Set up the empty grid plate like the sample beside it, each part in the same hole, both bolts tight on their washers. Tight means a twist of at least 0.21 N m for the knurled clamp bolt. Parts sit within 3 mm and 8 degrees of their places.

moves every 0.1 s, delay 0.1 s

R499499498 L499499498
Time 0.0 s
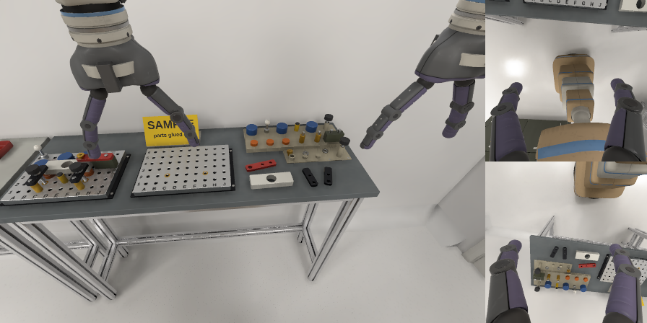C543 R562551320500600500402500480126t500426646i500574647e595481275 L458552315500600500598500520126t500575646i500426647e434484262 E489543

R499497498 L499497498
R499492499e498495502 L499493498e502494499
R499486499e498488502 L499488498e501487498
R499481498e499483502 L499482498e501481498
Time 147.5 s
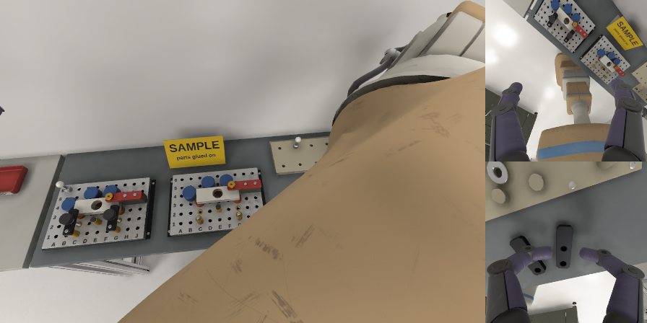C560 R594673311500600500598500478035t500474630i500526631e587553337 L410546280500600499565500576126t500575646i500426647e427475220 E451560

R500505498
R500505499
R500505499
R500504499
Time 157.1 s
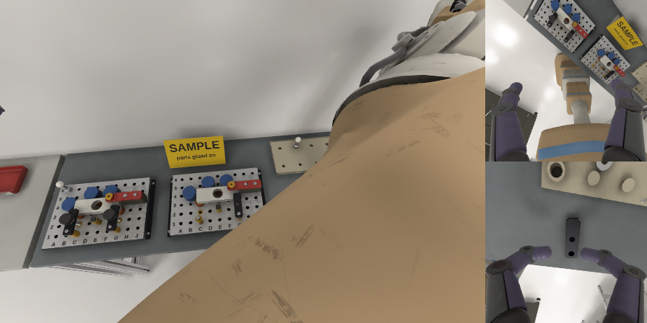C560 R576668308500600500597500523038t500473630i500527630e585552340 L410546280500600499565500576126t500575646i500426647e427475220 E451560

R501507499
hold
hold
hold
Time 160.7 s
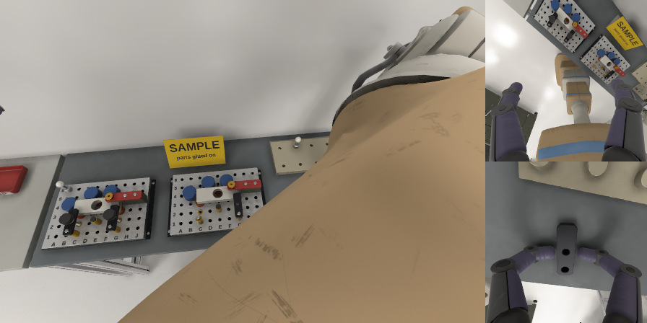C560 R577678308500600500597500524028t500478630i500522630e583560338 L410546280500600499565500576126t500575646i500426647e428475220 E451560

Rt500497500i500495500
Ri500495500
Rt500501499i500497498
Rt500506498i500494496
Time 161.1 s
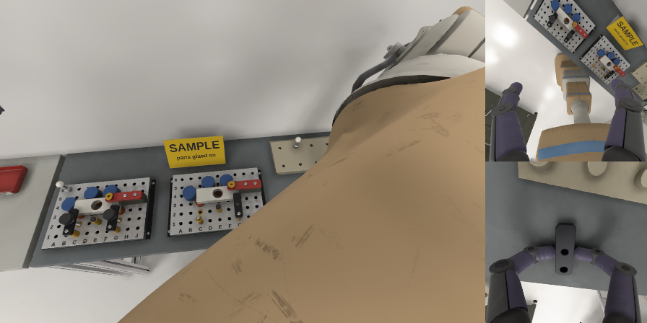C560 R578678308500600500597500524024t500477630i500517630e583560338 L410546280500600499565500576126t500575646i500426647e428475220 E451560

R500498499t500509497i500491495
R500494499i500491495
R499489498t500508497i500489495
R489481498501501500500
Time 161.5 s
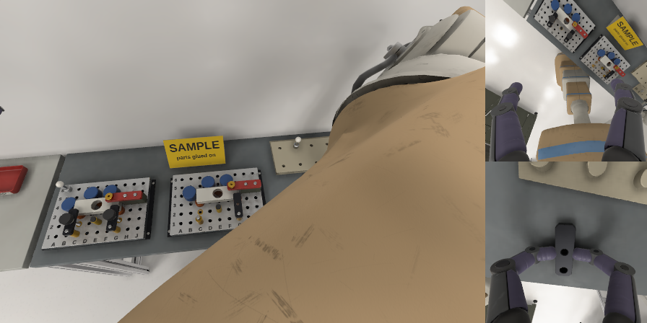C560 R577678308500600500597500524019t500480629i500515629e583560338 L410546280500600499565500576126t500575646i500426647e428475220 E451560

R476474498501502500500
R458474497500503501500i500488495
R444479496500503501500
R438484495500502500500
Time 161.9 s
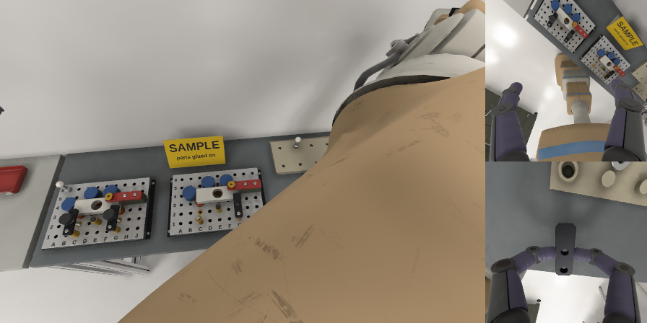C560 R568669307500600500598500522019t500480629i500516630e583554340 L410546280500600499565500576126t500575646i500426647e427475220 E451560

R435486495500502500500
R434487495500502500500
R435488495500502500500
R434488497500502500500e428529514
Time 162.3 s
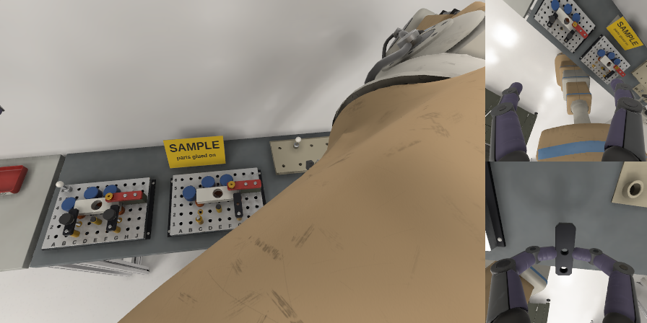C560 R543664305499600500598501519019t500480630i500515630e574560344 L410546280500600499565500576126t500575646i500426647e428475220 E451560

R436488498500503499500
R436487498
R435487496501502498500e413506499
R436488496501502498500e413489498
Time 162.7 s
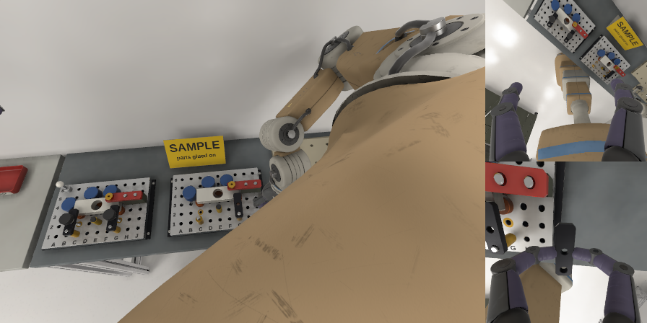C560 R516659304498600499599502516019t500480630i500515630e545570347 L410546280500600499565500576126t500575646i500426647e428475220 E451560

R436488496501502499500e419477495
R436487496501502499500e429473490
R436487496e440475485
R439490496500501500500e454483482
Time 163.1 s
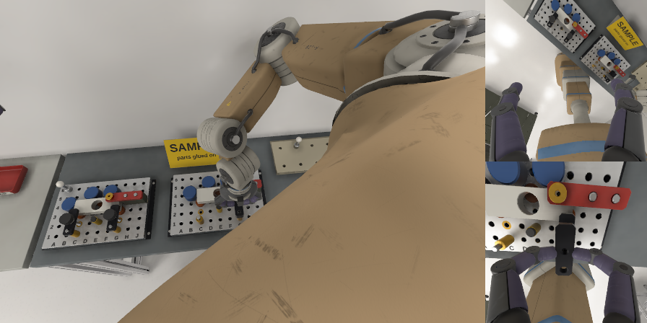C560 R490655303499600501599501514019t500480630i500515630e513563345 L411546280500600499565501576126t500575646i500426647e429475220 E451560

R441494495500501500500e462490479
R455502496500501500500e474498481
R471510497500501501500e484504484
R487513498500501501500
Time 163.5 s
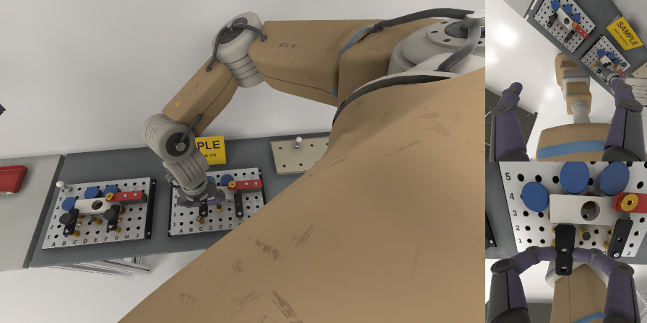C560 R467653301501600501599499512019t500480630i500515630e497559337 L411546280500600500565500576126t500575646i500426647e429475220 E451560

R497510499
R501505499
hold
hold
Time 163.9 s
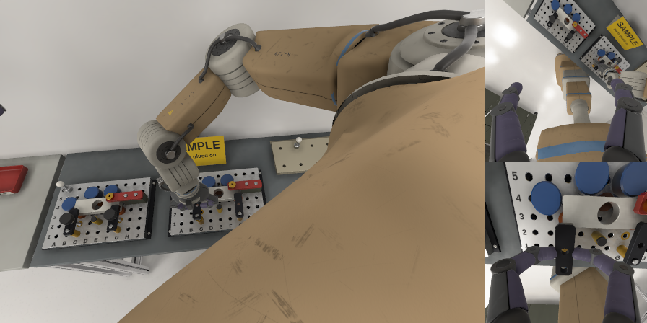C560 R464658301500600500599500511019t500480630i500515630e495561334 L411546280500600500565500576126t500575646i500426647e429475220 E451560

R500498499
hold
R501499499
R501501499
R501503499
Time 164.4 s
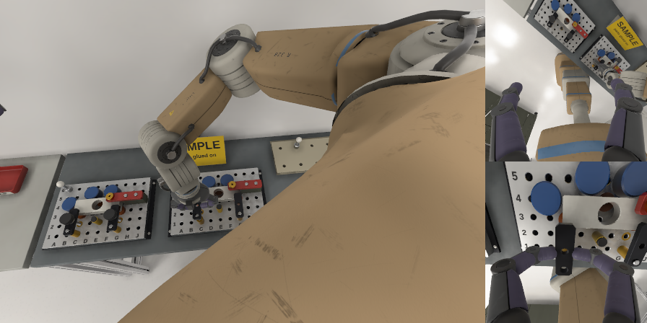C560 R464658301500600500599500511019t500480630i500515630e496561334 L411546280500600499565500576126t500575646i500426647e429475220 E451560

R501504499
R501504499
R501504500
R500504499
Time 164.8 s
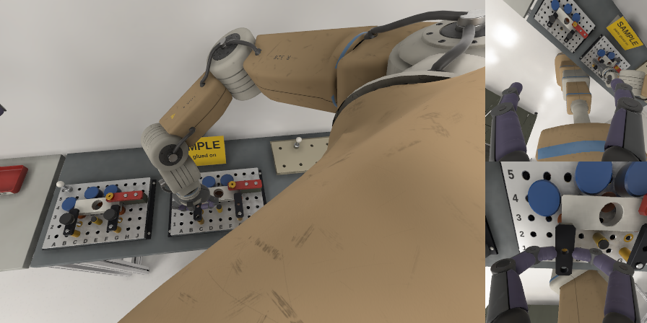C560 R464660301500600500599500511019t500480630i500515630e496562334 L411546280500600499565500576126t500575646i500426647e429475220 E451560

R501504499
R501504499
R501505499
R500504499
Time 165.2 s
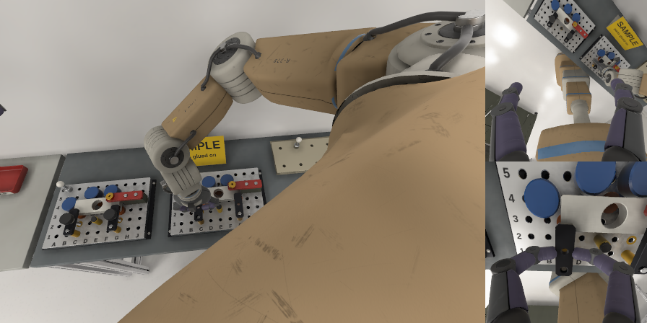C560 R464663301500600500599500511019t500480630i500515630e496564333 L411546280500600500565500576126t500575646i500426647e429475220 E451560

R500502499
hold
hold
Rt500506497i500490495
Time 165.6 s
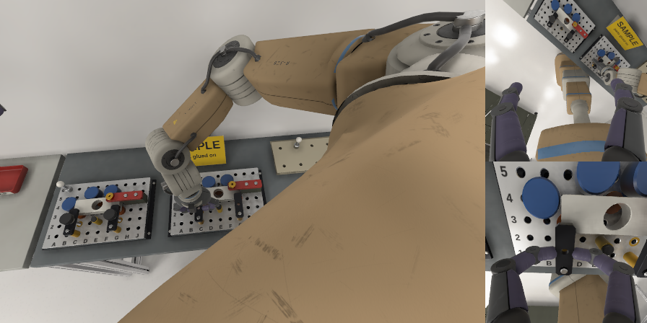C560 R464664301500600500599500511019t500480630i500515630e496565332 L411546280500600500565500576126t500575646i500426647e429475220 E451560

Rt500503499i500496498
Rt500499500i500501500
Rt500497500i500503500
Rt500495500i500504500
Rt500491500i500511500
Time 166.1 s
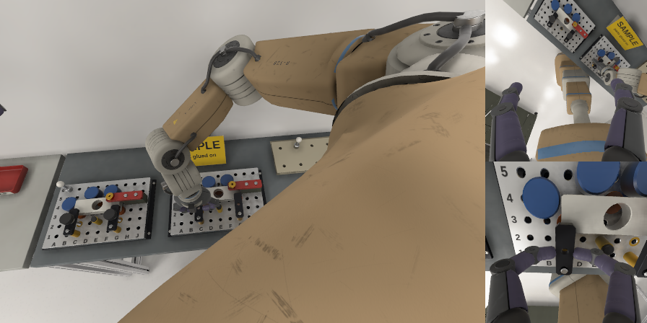C560 R464664301500600500599500511022t500478630i500517631e496565332 L411546280500600500565500576126t500575646i500426647e429475220 E451560

Rt500495500i500509500
Rt500498500
Rt500501500i500502500
hold
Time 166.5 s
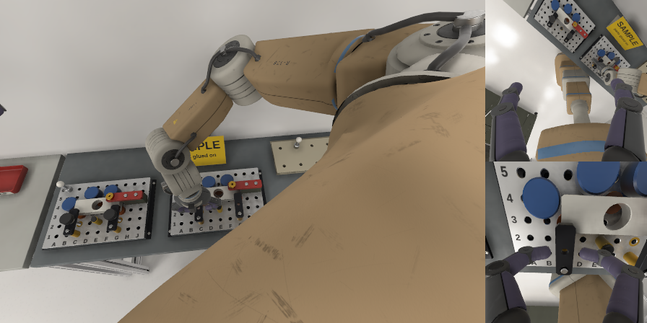C560 R464664301500600500599500511038t500472630i500526631e496565332 L411546280500600499565500576126t500575646i500426647e429475220 E451560

hold
R500497499
R500495499
R501491499
R502487499
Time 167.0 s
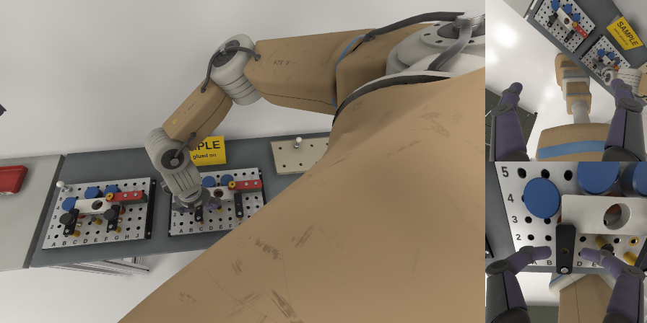C560 R464663301500600500599500511037t500473630i500527631e496564332 L411546280500600500565500576126t500575646i500426647e429475220 E451560

R509480502
R521474505
R538478510
R552488514
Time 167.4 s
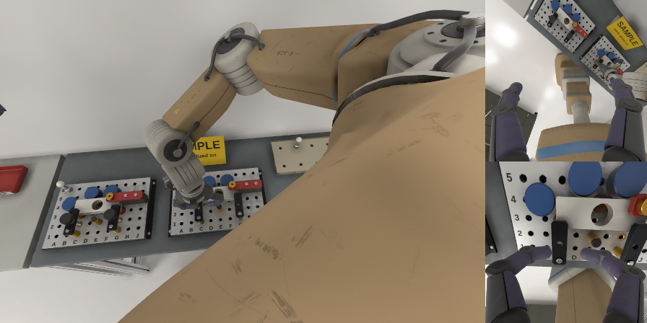C560 R468656302499600501599501511037t500473630i500527631e499561337 L411546280500600500565500576126t500575646i500426647e429475220 E451560

R560498517
R562502517
R562504517
R560504517
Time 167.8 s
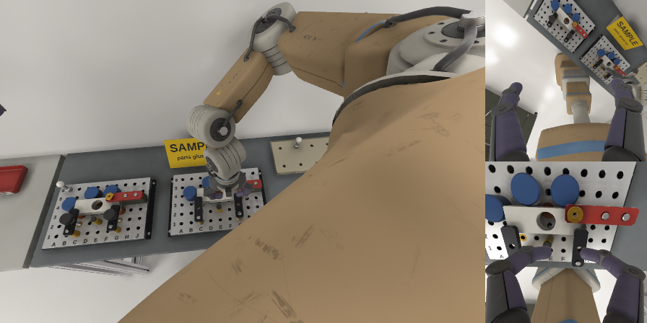C560 R490654309499600501599501511037t500473630i500527631e516559348 L411546280500600500565500576126t500575646i500426647e429475220 E451560

R560504516
R560503516
R562503516
R561503517
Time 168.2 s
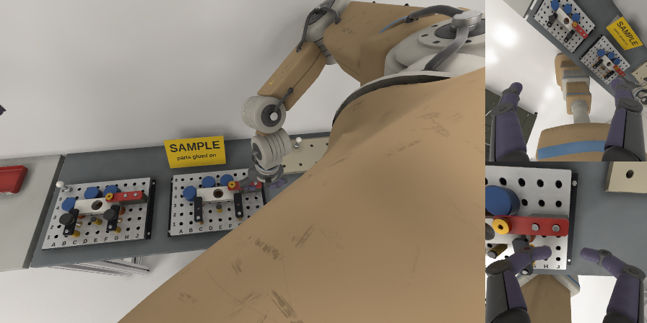C560 R514656317500600501599500511037t500473630i500527631e543558354 L411546280500600500565500576126t500575646i500426647e428475220 E451560

R560503516
R560503516
R559503517
R560503517
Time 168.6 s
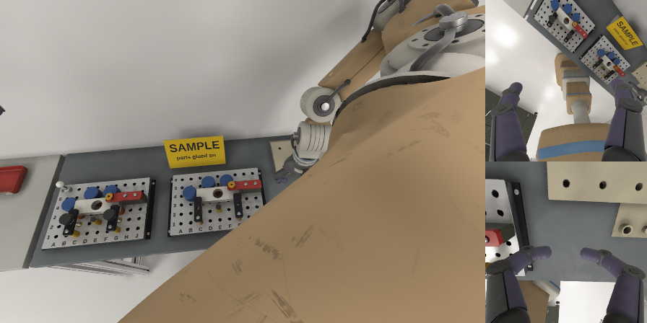C560 R538658324500600501599500511037t500473630i500527631e571549349 L410546280500600499565500576126t500575646i500426647e428475220 E451560

R560503517
R561504517
R556508516
R551514514
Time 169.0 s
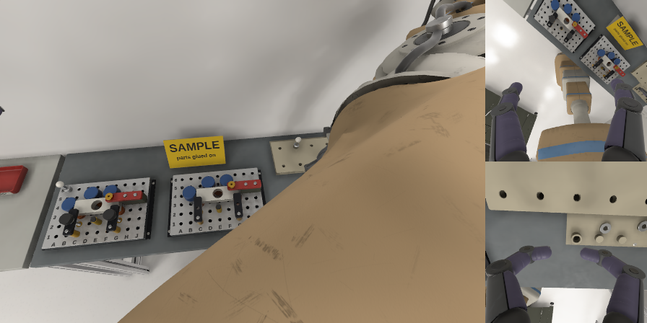C560 R563660332500600500599500511037t500473630i500527631e586539342 L410546280500600499565500576126t500575646i500426647e428475220 E451560

R537518510500500500500
R520519505
R508516501
R503511499
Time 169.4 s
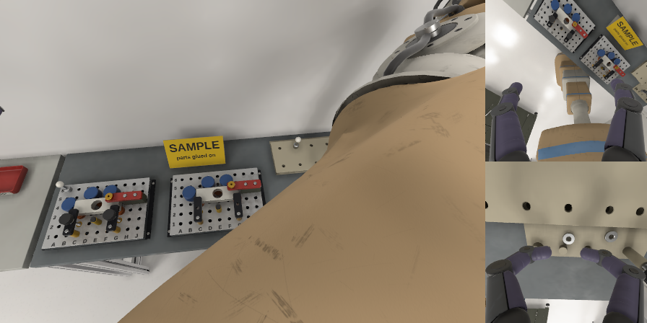C560 R578668337500600500599500511037t500473630i500527631e586541342 L410546280500600499565500576126t500575646i500426647e427475220 E451560

R501505498
hold
hold
hold
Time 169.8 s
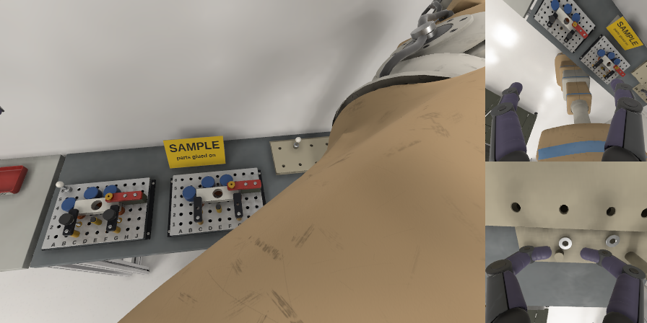C560 R579671337500600500599500511037t500473630i500527631e584545343 L410546280500600500565500576126t500575646i500426647e427475220 E451560

R499499499
R499502499
R500504498
R500504498e499506499
R500504498
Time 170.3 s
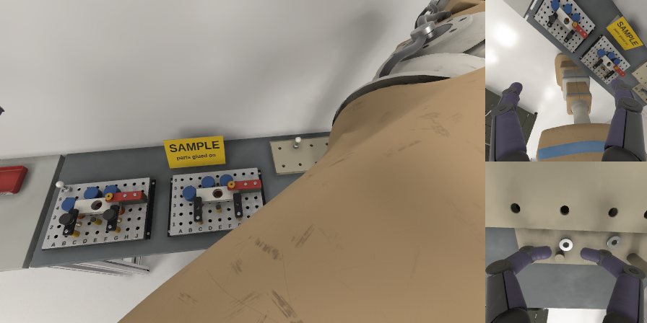C560 R579672337500600500599500511037t500473630i500527631e583546343 L410546280500600499565500576126t500575646i500426647e428475220 E451560

R500505498
R499505499
R500504499
R501504499
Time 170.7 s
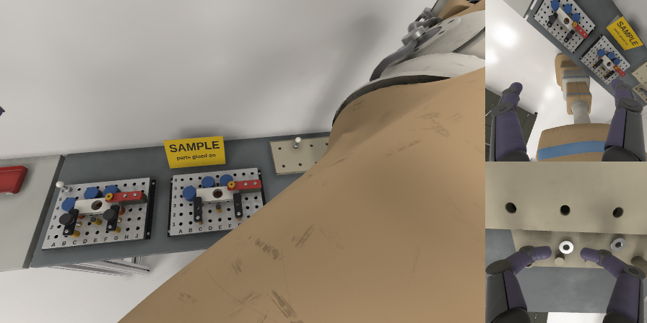C560 R579675337500600500599500511037t500473630i500527631e583548343 L410546280500600499565500576126t500575646i500426647e427475220 E451560

R501504498
R500504498
hold
hold
